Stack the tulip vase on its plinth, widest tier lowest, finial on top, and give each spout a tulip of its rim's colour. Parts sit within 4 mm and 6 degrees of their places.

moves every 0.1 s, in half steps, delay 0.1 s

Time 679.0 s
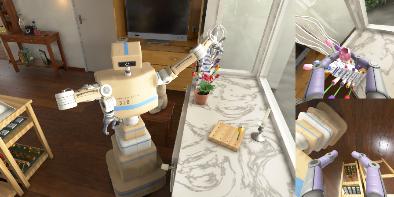C534 R435718484490599512451505413036t500473646i500526647e391642461 L657660676555550567548547426026t500522646i500479646e585631585

L488524514
L488524514
L490524512
L491522513
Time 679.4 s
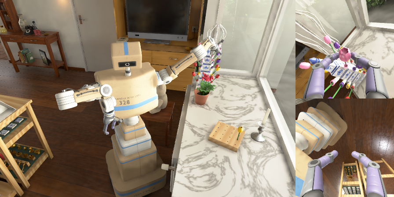C534 R435718484490599512451505413036t500473646i500526647e391643461 L656666679555550567548547426026t500522646i500479646e586632585

L493512507
L495502504
hold
hold
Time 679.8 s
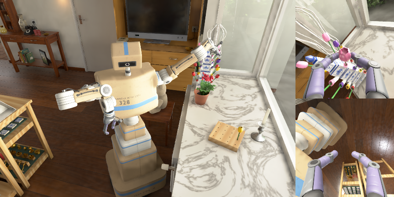C534 R435718484490599512451505413036t500473646i500526647e391642461 L655669680555549567548547426026t500522646i500479646e587633586

Lt500492497i500511496
Lt500497499i500504499
Lt500501500i500499500
Lt500503500i500497500
Lt500505500i500495500
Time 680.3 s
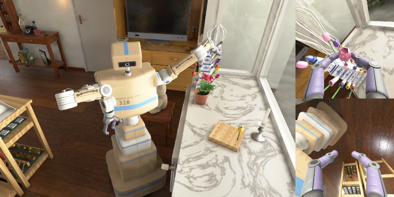C534 R435718484489599512451505413036t500473646i500526647e391642461 L655669680555550567548547426028t500523646i500478647e587633586

Lt500507500i500493500
hold
Li500497500
hold
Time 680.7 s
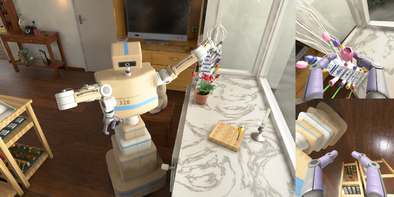C534 R435718484489599512451505413036t500473646i500526647e391642461 L655670680555550567548547426042t500530646i500471647e587633586

hold
hold
hold
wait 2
L492480487
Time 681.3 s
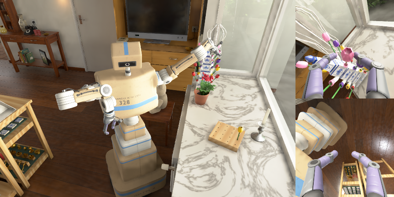C534 R435718484489599512451505413036t500473646i500526647e391643461 L655670680555550567548547426043t500530646i500471647e587633586

L489462473
L488454463
L490458460497502501500t500499500
L498468448497506498500
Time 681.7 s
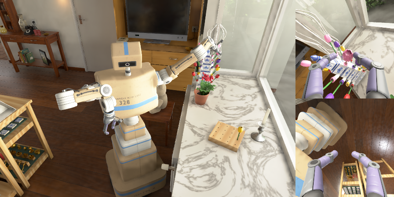C534 R435718484489599512451505413036t500473646i500526647e391643461 L654664676555549567548547426043t500530646i500471647e585630581

L503476433495510497500
L511486414493516496500
L515496400492522495500e477482444
L517504394492524495500e476484446
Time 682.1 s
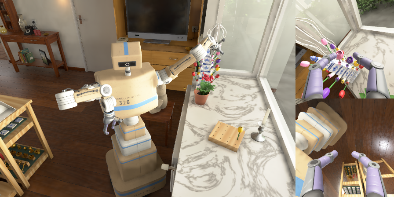C534 R435718484489599512451505413036t500473646i500526647e391642461 L655659661561550561544544421042t500529646i500471647e582627572

L517510394492524495500e475488450
L517516394489526495500e478494454
L514518395488526497500e479494460
L510520397488526497500
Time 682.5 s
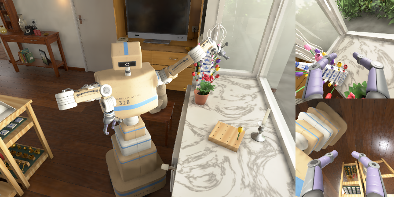C534 R435718484489599512451505413036t500473646i500526647e391642461 L659662638573551546530537412042t500529646i500471647e577624561

L509522398489526498500
L507526399488524500500
L503530397490524501500
L501532400490524501500e483500472
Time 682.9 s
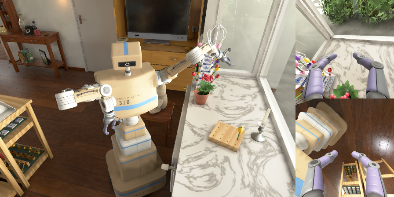C534 R435718484489599512451505413036t500473646i500526647e391642461 L662667615580552528514529405042t500529646i500471647e573624553

L499532399489526502500
L497534400489524502500
L495538401491524503500
L494542403491524503500
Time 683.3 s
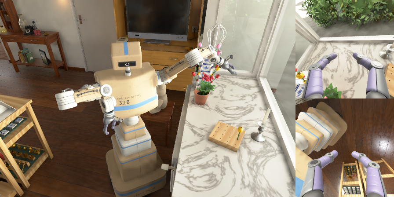C534 R435718484489599511451505413036t500473646i500526647e391642461 L663675593583555510497523403042t500529646i500471647e569625546

L493542402491522503500
L490546402489522505500e490512475
L489546404491522506500e493512478
L487548407492522504500e495518475
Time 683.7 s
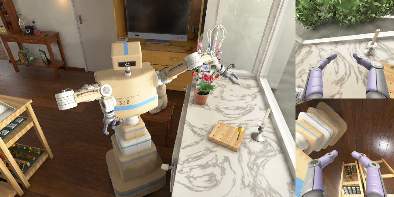C534 R435718484489599512451505413036t500473646i500526647e391642461 L662685571582557493481516403042t500529646i500471647e567628540

L487550407492520504500e497524472
L484550408492520504500
L481552409494520506500
L480554410494518506500
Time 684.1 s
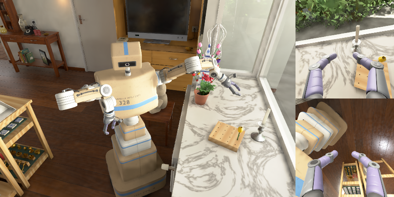C534 R435718484489599512451505413036t500473646i500526647e391642461 L659697550578559478466510406042t500529646i500471647e567632535

L479554407494518506500
L477554408494518506500
L476552410496518507500e492530473
L473554410496516507500
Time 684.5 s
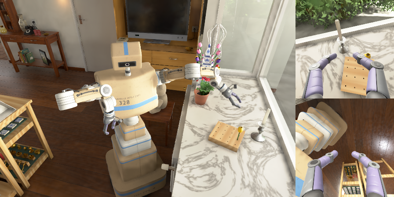C534 R435718484490599512451505413036t500473646i500526647e391642461 L655709530571561466454505411042t500529646i500471647e565640528

L475554414497516505500
L480552429498512503500
L487548444498510503500
L494540465
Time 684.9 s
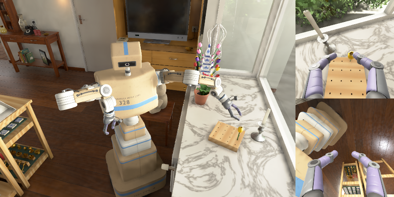C534 R435718484490599512451505413036t500473646i500526647e391642461 L651721512565563458445501417042t500529646i500471647e563647522

L499530483
L501516496
hold
L499498502
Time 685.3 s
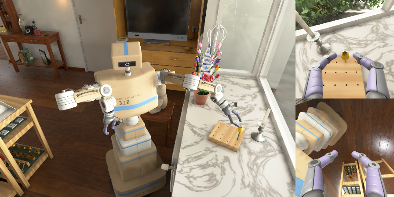C534 R435718484490599512451505413036t500473646i500526647e391642461 L650729507563564456443500418042t500529646i500471647e563653519

hold
hold
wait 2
L502514497498498499500e506512499
L507532493500496500500e509524497
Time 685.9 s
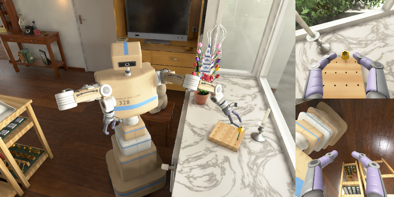C534 R435718484490599512451505413036t500473646i500526647e391642461 L651729506563563456443500418042t500529646i500471647e563653519

L510540492500496500500
L509536494
L508534496
L505526496
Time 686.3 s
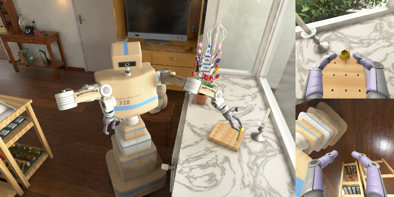C534 R435718484490599512451505413036t500473646i500526647e391642461 L653738505564564457444500417042t500529646i500471647e565659519

L503514499
L499502502
hold
hold
Lt500496500i500505500
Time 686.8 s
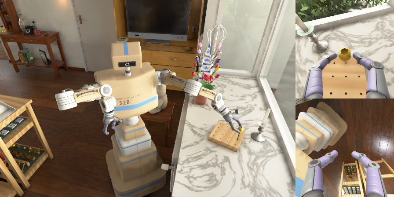C534 R435718484490599512451505413036t500473646i500526647e391642461 L654741504564563457444500417042t500529646i500471647e566662519

hold
Lt500496500i500505500
Lt500496500i500505500
Lt500496500i500505500
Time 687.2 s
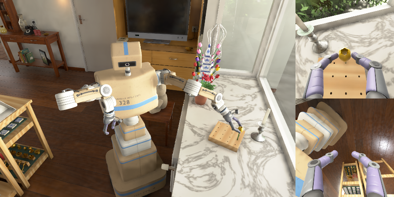C534 R435718484490599512451505413036t500473646i500526647e391642461 L654741504564563457444500417033t500525646i500476647e566662519

Lt500496500i500505500
Lt500499500i500503499
Lt500495498i500509497
Lt500491497i500515495
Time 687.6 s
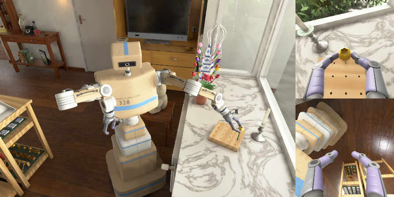C534 R435718484490599512451505413036t500473646i500526647e391642461 L654741504564563457444500417029t500524646i500478647e566662519

Lt500489496i500516494
Lt500489497
Li500516495
hold
hold
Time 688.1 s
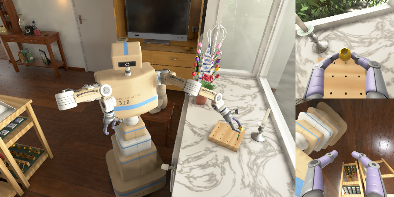C534 R435718484490599512451505413036t500473646i500526647e391642461 L654741504564563457444500417026t500522646i500479646e566662519

L497474501
L496450502
L498438503
L498438506e492458509
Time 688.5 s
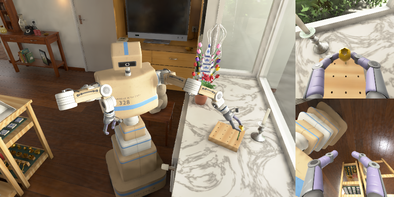C534 R435718484489599512451505413036t500473646i500526647e391642461 L654736504564563457444500417026t500522646i500479647e565659519

L497436519500498500500
L496436536499494497500
L494434556499492494500
L492432574500488493500
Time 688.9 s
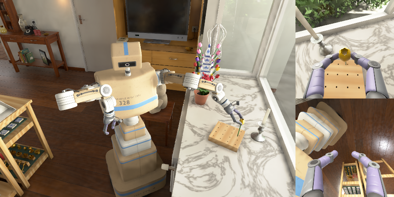C534 R435718484489599512451505413036t500473646i500526647e391642461 L653724508566563458446500416026t500522646i500479647e563650520

L492432588500484493500e491452521
L493432594498482492500e494450524
L494434597497480491500e495456526
L495436595496478492500e494460524
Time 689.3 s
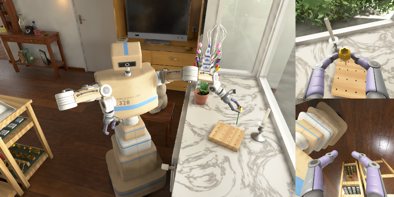C534 R435718484489599512451505413036t500473646i500526647e391642461 L652710525573559465455502411026t500522646i500479647e561640525

L497436596496476492500e494462524
L498436594494476491500e494464524
L499436593495474489500e491466525
L498436594493472488500e490470522
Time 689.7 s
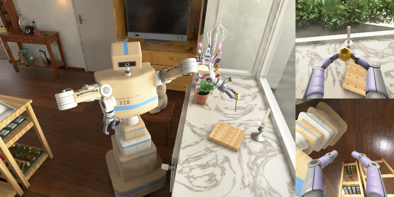C534 R435718484489599512451505413036t500473646i500526647e391642461 L652697545582553476471501404026t500522646i500479647e560631531

L496436593493472488500
L496438593492472490500
L497438596492470487500
L496442598493468486500
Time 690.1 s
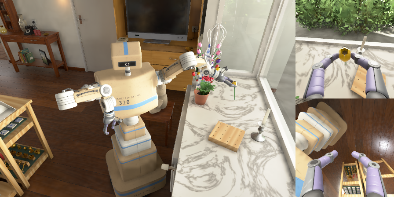C534 R435718484489599512451505413036t500473646i500526647e392642461 L652684565589545490490497400026t500522646i500479647e559624537

L495444599494466484500e495492508
L492446600494466484500e497494508
L487454599494466484500
L486460601495464482500
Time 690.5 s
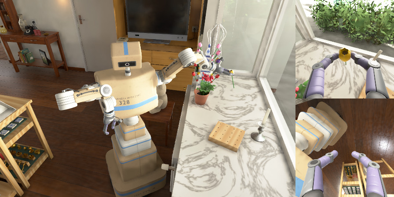C534 R435718484489599512451505413036t500473646i500526647e392642461 L652672586593535509513492401026t500522646i500479647e558621540

L483470599499464480500
L478480598500464481500
L472492597502464482500e536544481
L467504593505464482500e545560475
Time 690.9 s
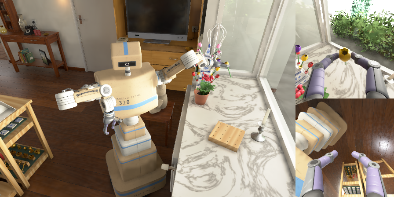C534 R435718484490599512451505413036t500473646i500526647e391642461 L648666608592524532536486408026t500522646i500479647e563625539

L461518592508464484500e560590467
L458528590507466486500e569616468
L452536591509466487500e571644475
L446542589509466487500e565660488
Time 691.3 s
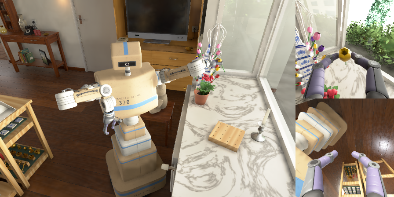C534 R435718484490599512451505413036t500473646i500526647e391642461 L641669628583512555556485419026t500522646i500479647e574640535

Re504500501 L441546586505468489500e554660505
L438548586502472489500e544652524
L438544584501476491500e534626539
L435542581498478492500e526600551
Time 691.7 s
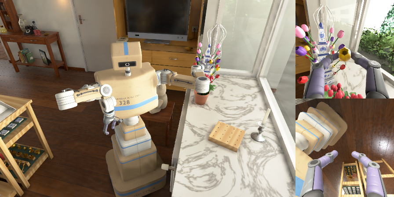C534 R435718484490599512451505413036t500473646i500526647e391642461 L629679646569504572571483432026t500522646i500479647e587672537

L432542582493482493500e526576563
L435538581489486495500e525556571
L433536583484488495500e527534582
L433532580482490495500e526518589
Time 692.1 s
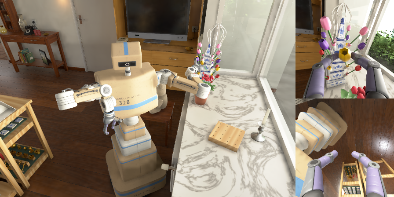C534 R435718484490599512451505413036t500473646i500526647e391642461 L616689664560504580579477443026t500522646i500479647e593690551

L441530571482494495500e521504585
L454526559483496496500
L468524546487498498500
L483518530493500500500
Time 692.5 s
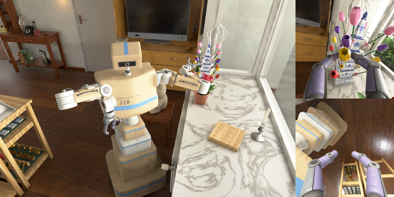C534 R435718484490599512451505413036t500473646i500526647e391642461 L604695679556512582581468450026t500522646i500479647e598691570

L492510516496500499500
L496504507
hold
L497500501
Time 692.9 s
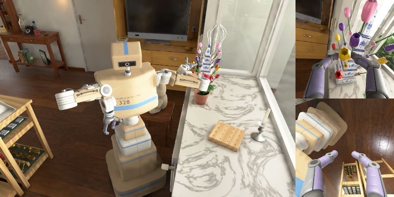C534 R435718484490599512451505413036t500473646i500526647e391642461 L602698683556515582580466451026t500522646i500479647e599690575

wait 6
L497498501
hold
hold
L502508504
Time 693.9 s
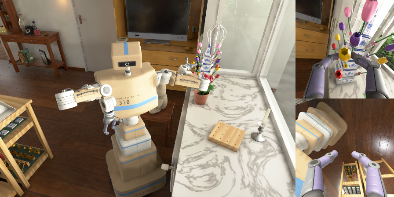C534 R435718484489599512451505413036t500473646i500526647e391642461 L602699683556515582581466452026t500522646i500479647e599690575

L507520507
L512522510498500503500
L516520513496500507500
L517518511496500507500
